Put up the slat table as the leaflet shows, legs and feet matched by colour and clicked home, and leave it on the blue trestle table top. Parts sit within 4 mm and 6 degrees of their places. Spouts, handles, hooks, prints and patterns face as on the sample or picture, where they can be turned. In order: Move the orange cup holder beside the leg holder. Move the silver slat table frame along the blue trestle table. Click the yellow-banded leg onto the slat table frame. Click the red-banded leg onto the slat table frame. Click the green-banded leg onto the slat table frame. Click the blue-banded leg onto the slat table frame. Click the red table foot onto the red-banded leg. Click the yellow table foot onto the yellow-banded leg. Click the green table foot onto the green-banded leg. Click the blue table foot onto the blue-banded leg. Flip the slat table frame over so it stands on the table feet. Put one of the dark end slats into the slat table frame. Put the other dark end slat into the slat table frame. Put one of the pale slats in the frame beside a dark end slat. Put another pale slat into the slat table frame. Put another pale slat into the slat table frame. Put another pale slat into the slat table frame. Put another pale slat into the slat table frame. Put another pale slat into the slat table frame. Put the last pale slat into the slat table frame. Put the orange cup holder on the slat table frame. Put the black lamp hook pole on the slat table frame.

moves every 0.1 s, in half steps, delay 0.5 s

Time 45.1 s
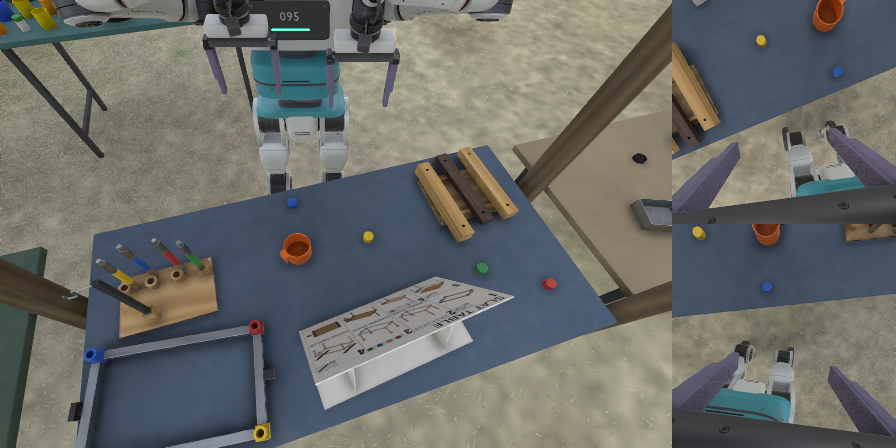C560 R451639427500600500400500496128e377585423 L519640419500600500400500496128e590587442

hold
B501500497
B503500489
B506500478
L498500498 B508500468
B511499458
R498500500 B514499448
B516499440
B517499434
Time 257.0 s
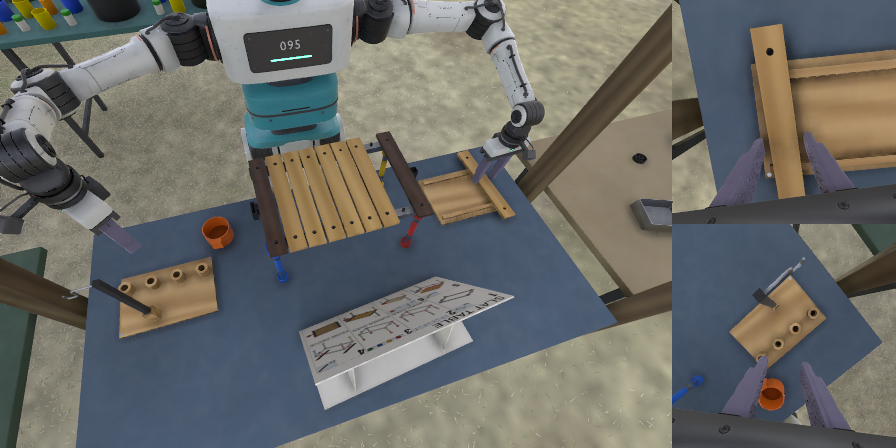C560 R393657326500600501416499555046e357613387 L631711414500600500406500466056e607617481

hold
hold
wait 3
L500494500
L500484500
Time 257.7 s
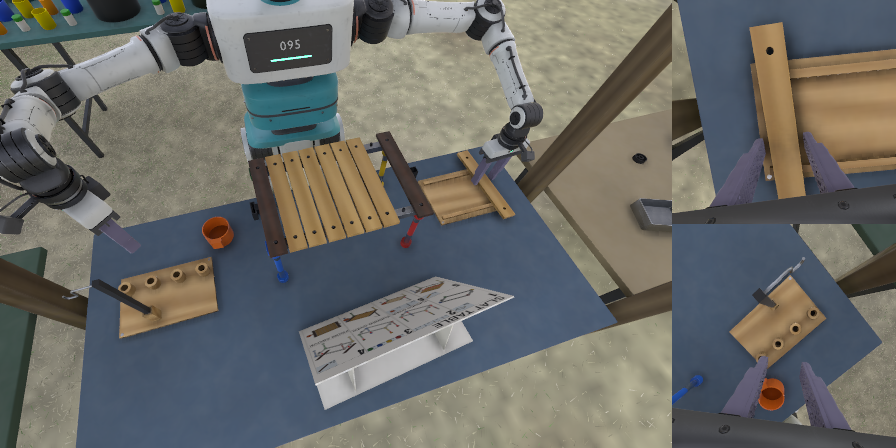C560 R393657326500600501416499555046e357613387 L631712414500600500406500466046e607617481

L488470497498502500500
L465458489
L442448481
L430440476500502500500
L425434475500504500500
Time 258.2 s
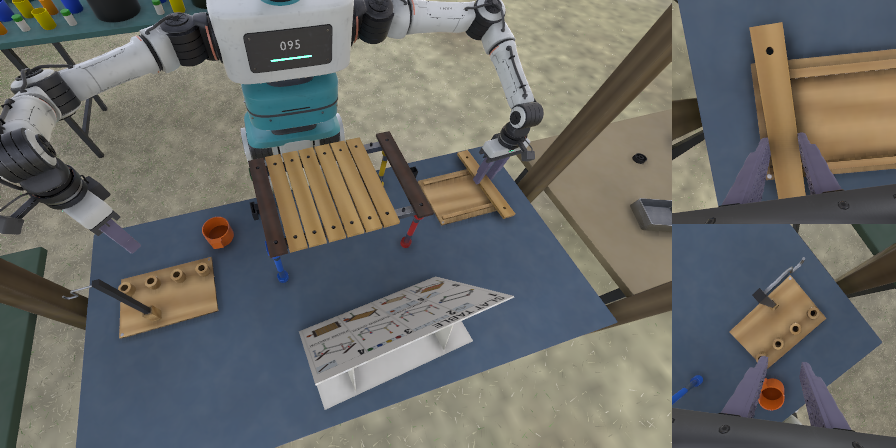C560 R393657326500600501416499555046e357613387 L631711414500600500406500466040e607617481

L423432475
L421432471500502500500
L421434471500502502500
L421434471500502502500
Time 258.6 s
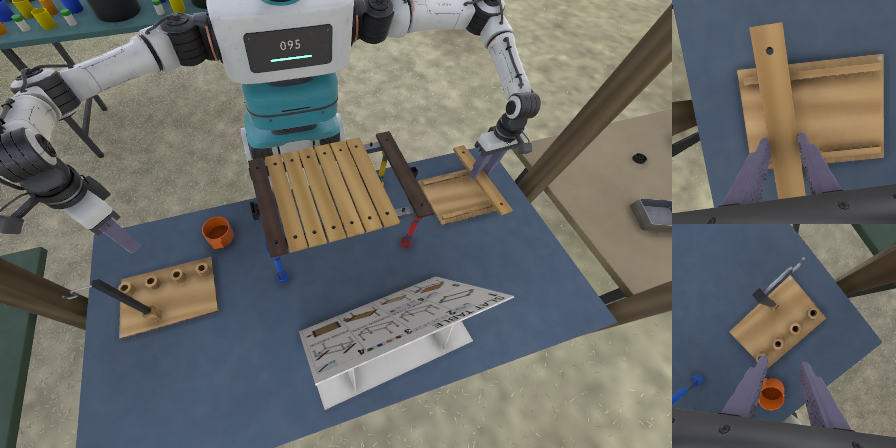C560 R393657326500600501416499555046e357613387 L622701412500600499405500467040e607616484

L421436471500502502500
L421436469
L421438469
L419438469
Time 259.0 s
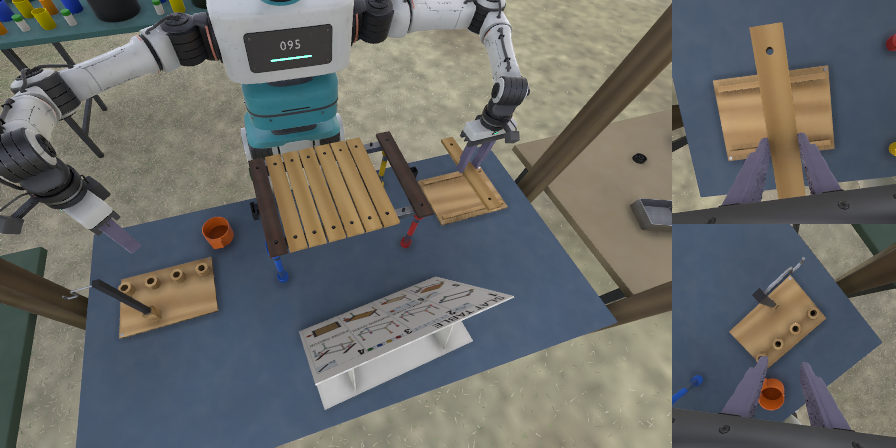C560 R393657326500600501416499555046e357613387 L605686406501600499405501469040e607615483

L417440472502502502500
L415444470
Re500500498 L415448468e485450427
L411458466e479442426
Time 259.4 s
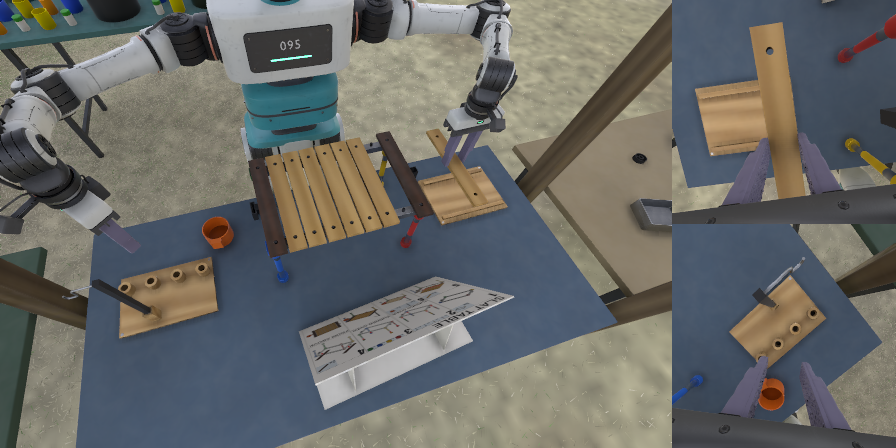C560 R393657326500600501416499555046e357613387 L587672399501600499405500470040e608615474

L406472464
L405488467
L409498466
L423504473
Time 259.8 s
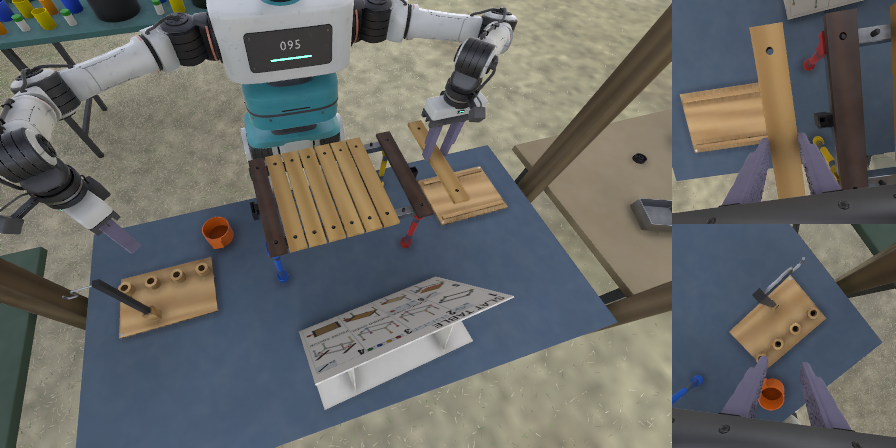C560 R393657326500600501416499555046e357613387 L569659393500600500404500471040e607614457

L444506481
L467504489500498502500
L487502495
hold
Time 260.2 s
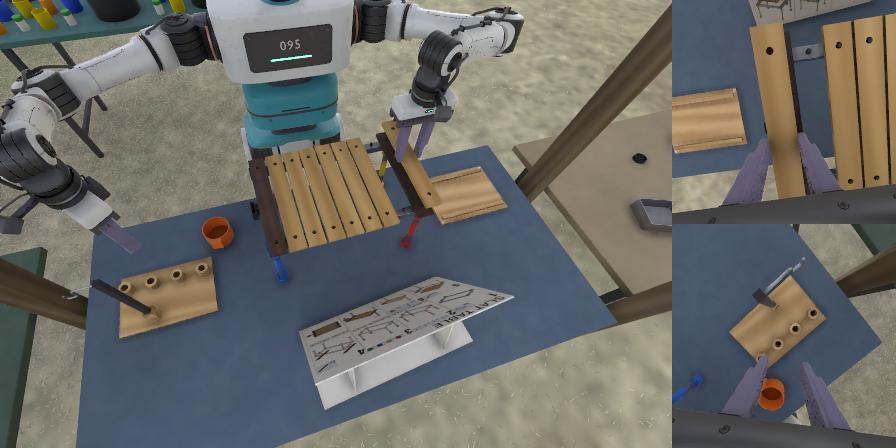C560 R393657326500600501416499555046e357613387 L548654386500600500404500471040e601605439

hold
hold
hold
L500514500
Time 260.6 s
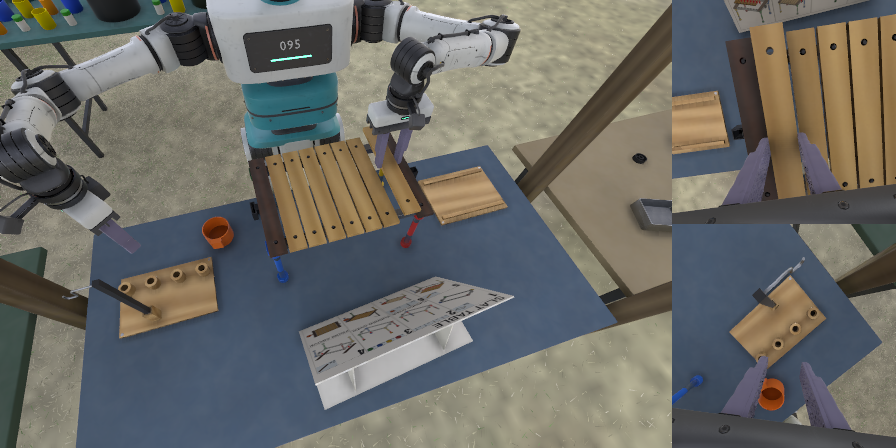C560 R393657326500600501416499555046e357613387 L538655382500600500405500470040e595604428

L500530500
L500528500
L500518500
L500512500
L500510500500500500516
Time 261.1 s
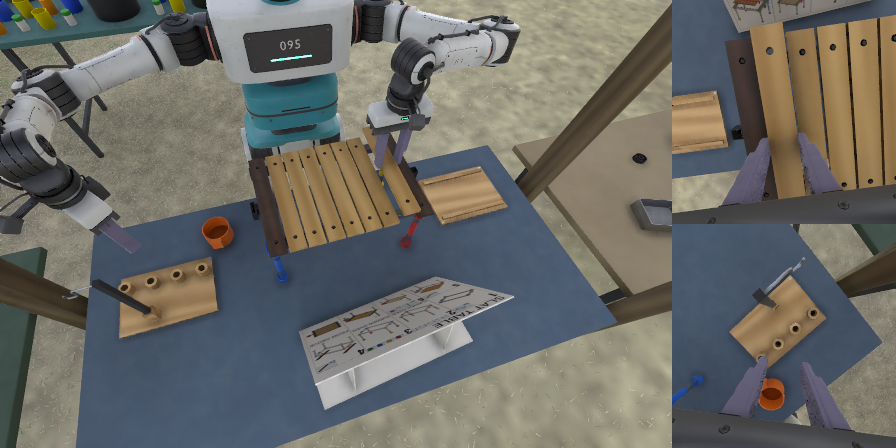C560 R393657326500600501416499555046e357613387 L538655382499600500405499470040e595604428

hold
hold
hold
hold
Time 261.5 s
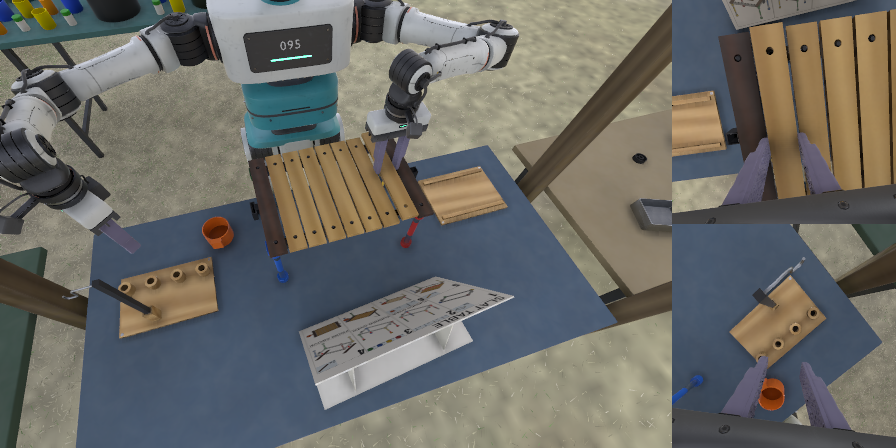C560 R393657326500600501416499555046e357613387 L538660382499600500405499470040e595607428

hold
R509514513498492500540 L500490500
R520530526498484500540 L502480498
R530546541500476500540 L515474487
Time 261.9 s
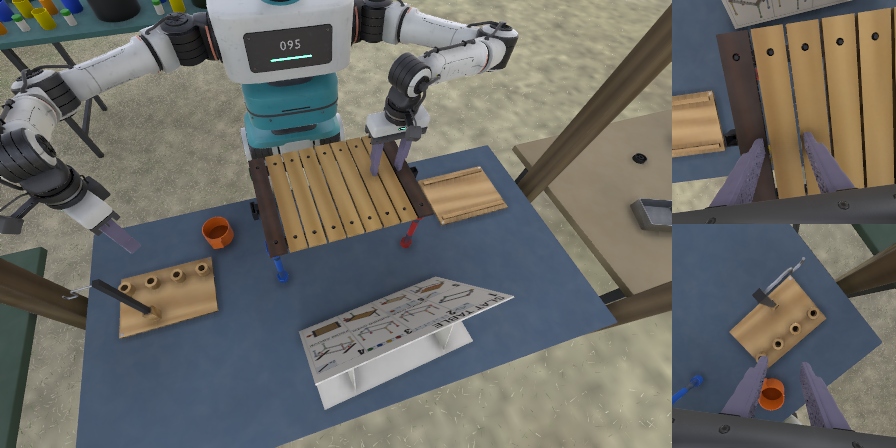C560 R393657326500600501416499555046e357613387 L538661382499600500405499470056e595607429

R539558553502470500540 L531472471e500482504
R544566558502466498540 L552478451
R544566560500466498538 L569486437
R544566560500466500500e489508515 L576492431
R542566558502464500500 L578496429498500498500
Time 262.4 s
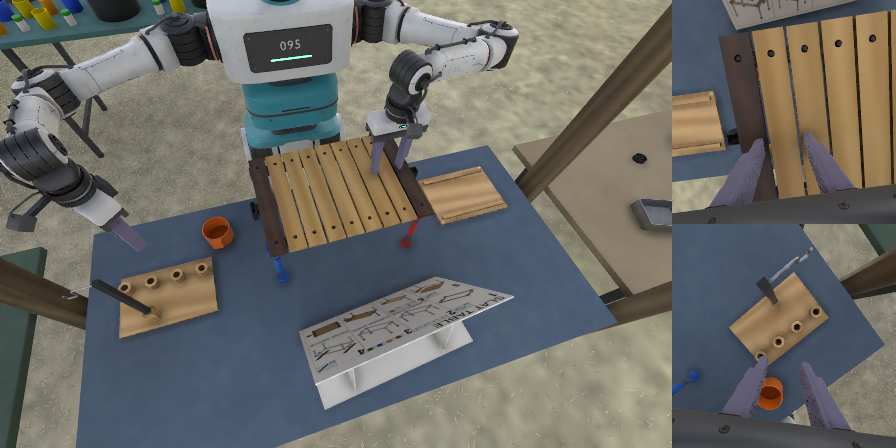C560 R395660329499600500413500550046e356614389 L538659382499600500405499470056e595607428

R542566558502464498500 L574498433
R542568558500466498500 L569500437
R539564553500468500500 L554500451
R534560547502470500500 L535500469
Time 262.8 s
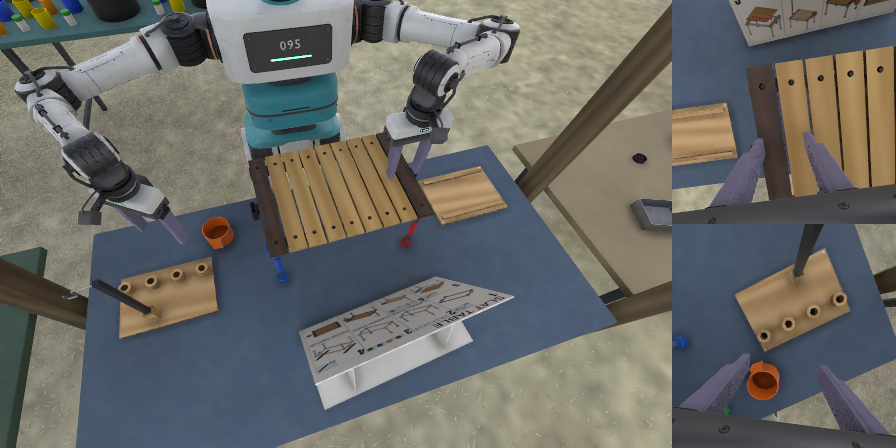C560 R404673341500600500404500527103e352618394 L548654372499600501405499470056e595604428

R523548534502478500500 L517500484
R514534521500486498500
R507516507500492498500 L500500498
R500504502500498500500
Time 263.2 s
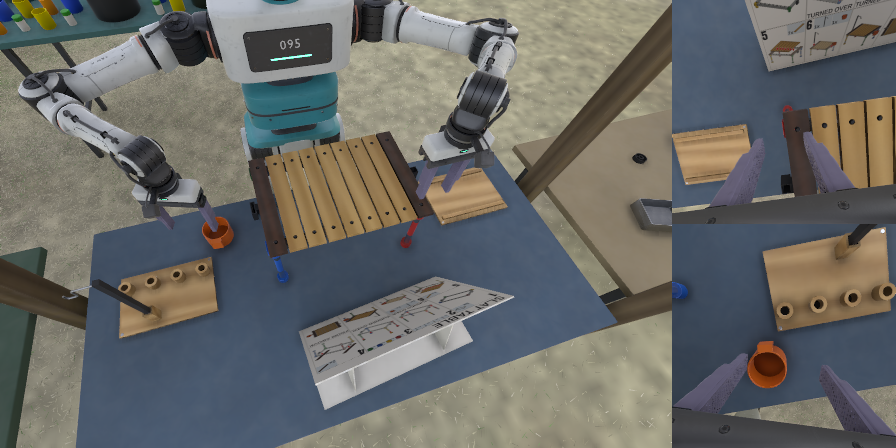C560 R414688354500600500400500501103e351621396 L564654357499600500405499470056e593604425

R500500500
hold
R500502500
R500516498
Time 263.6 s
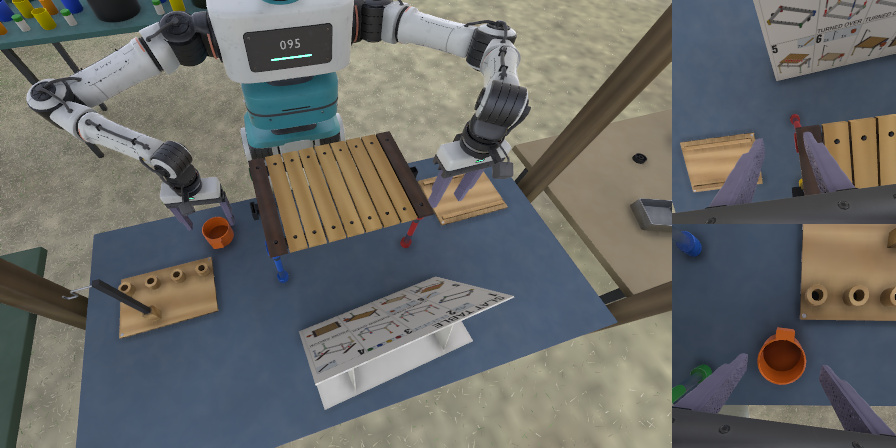C560 R419699362500600500401500483103e352625395 L569654353500600500405500470056e591604423

R502532498
R502544498
R500550498
R500542500
R500528502
